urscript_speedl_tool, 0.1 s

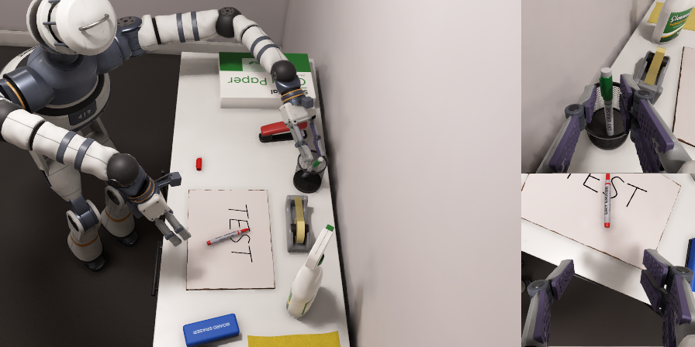R -109 1108 682, 41 91 2, 43 -17 -89, 80. L 242 1109 929, 39 52 -76, -89 -1 -46, 28. Camera 1236, 7 79 61, 100 -9 0

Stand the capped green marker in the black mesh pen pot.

speedl(in_tool([0.000, 0.000, 0.000, 0.00, 0.00, 0.00]), a=5) # right
rq_move(85) # right
speedl(in_tool([0.000, 0.000, 0.000, 0.00, 0.00, 0.00]), a=5) # left
rq_move(196) # left
